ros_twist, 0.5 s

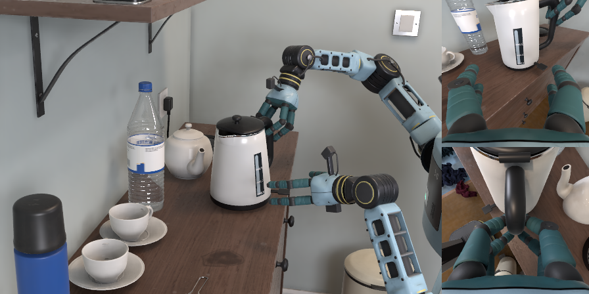R 539 -75 157, 26 45 -85, 87 -50 -1, 0, tips 19 -5 130, 19 6 131, -19 12 130, -19 -9 131. L 454 169 112, 72 -62 -30, -66 -75 -4, 112, tips 19 66 131, 19 -66 131, -19 -66 131, -19 66 131. Camera 421 1395 626, 16 -93 -33, -98 -18 3

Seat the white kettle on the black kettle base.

right_twist: {linear: {x: -0.003, y: -0.003, z: 0.048}, angular: {x: 0.03, y: -0.01, z: 0.00}}
right_gripper: {position: 0.000}
right_thumb: {thumb_x: 0.000, thumb_y: 0.000, thumb_z: 0.000}
right_index: {index_x: 0.000, index_y: 0.000, index_z: 0.000}
right_middle: {middle_x: 0.000, middle_y: -0.002, middle_z: -0.002}
right_ring: {ring_x: 0.000, ring_y: 0.000, ring_z: -0.004}
left_twist: {linear: {x: -0.001, y: -0.001, z: 0.000}, angular: {x: 0.00, y: 0.00, z: 0.00}}
left_gripper: {position: 0.112}
left_thumb: {thumb_x: 0.000, thumb_y: 0.000, thumb_z: 0.000}
left_index: {index_x: 0.000, index_y: 0.000, index_z: 0.000}
left_middle: {middle_x: 0.000, middle_y: 0.000, middle_z: 0.000}
left_ring: {ring_x: 0.000, ring_y: 0.000, ring_z: 0.000}
